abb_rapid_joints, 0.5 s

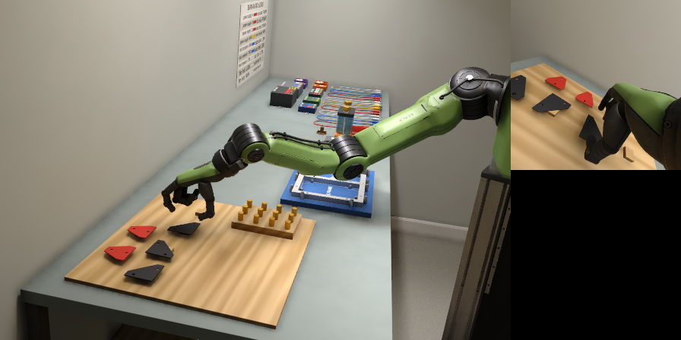R joints 44 38 61 -74 49, 624 -577 58, 16 -6 -99, 40 -91 12, 35, tips 15 12 111, 15 82 112, 6 43 74, -10 40 66. Torso joints 646. Base. Camera 1400 165 592, -76 -55 -36, -61 79 7
MoveAbsJ [44.4,37.6,60.6,-74.3,48.6], vmax, fine, tool0;
g_MoveTo 35.4;
Set_thumb [15.2,12.2,111.4];
Set_index [14.9,81.7,112.3];
Set_middle [6.2,43.5,74.4];
Set_ring [-9.9,40.5,65.9];
Set_torso [645.7];
Set_base [0.0,0.0,0.0];

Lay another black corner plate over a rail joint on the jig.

MoveAbsJ [52.2,36.2,46.2,-72.2,47.9], vmax, fine, tool0;
g_MoveTo 35.0;
Set_thumb [14.9,12.3,111.0];
Set_index [14.8,81.8,112.1];
Set_middle [6.2,43.5,74.1];
Set_ring [-9.9,40.5,66.0];
Set_base [-0.1,0.0,0.0];
